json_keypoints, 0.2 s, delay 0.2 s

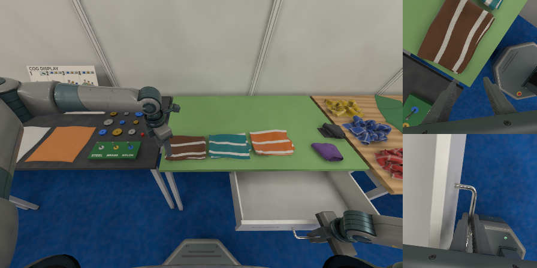R 228 -476 698, 1 0 -100, -100 -2 -1, 10. L 527 162 933, 0 0 -100, -76 -65 0, 60. Base. Head 0 48. Camera 135 -1 1472, 67 0 -75, 0 -100 0
{"right": {"points": [227.4, -475.9, 818.0, 243.0, -475.7, 698.0, 213.2, -476.1, 697.9]}, "left": {"points": [527.1, 162.8, 1052.5, 496.9, 136.3, 932.6, 557.6, 188.7, 932.5]}, "base": [0.0, 0.0, 0.000], "head": [0.001, 0.838]}

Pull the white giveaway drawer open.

{"right": {"points": [208.4, -477.3, 817.0, 217.0, -477.5, 696.9, 196.7, -477.6, 697.2]}, "left": {"points": [526.4, 162.5, 1052.9, 496.3, 136.0, 932.9, 557.0, 188.4, 932.9]}, "base": [0.1, 0.0, 0.001]}
